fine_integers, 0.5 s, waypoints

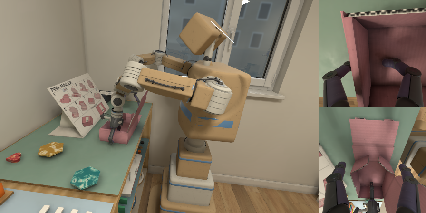R 441 -164 104, 1 25 -97, -100 3 0, 126, tips 0 -75 146, 0 74 147. L 451 100 14, 9 4 -99, -3 -100 -5, 42, tips 0 28 129, 0 -30 131. Base. Camera 181 822 530, 5 -93 -37, -99 -9 8
44120,-16408,10415,-20556,21087,2618,12610,0,-7501,14614,0,7385,14657,45069,9969,1392,-30923,461,-1419,4187,0,2848,12943,0,-2999,13080,0,0,0

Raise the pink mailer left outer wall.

44147,-16022,7217,-20556,21092,2628,10190,0,-5905,14644,0,5715,14707,45031,10223,472,-30814,393,-1388,5298,0,3993,13651,0,-3011,13072,12,-31,2
